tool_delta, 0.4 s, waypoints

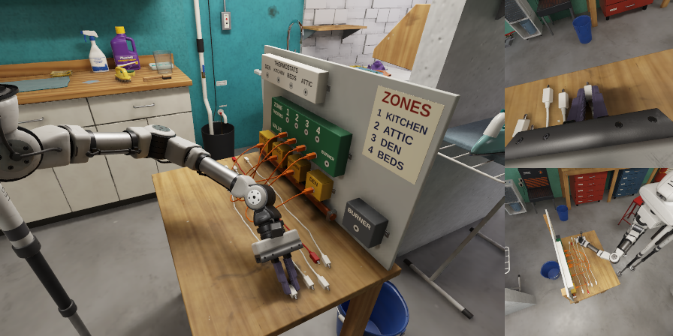R 89 569 398, 31 65 -69, -91 0 -41, 13. Base. Camera 585, 0 52 85, 100 0 0

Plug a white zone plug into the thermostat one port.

R646520484501500499487 B500500500
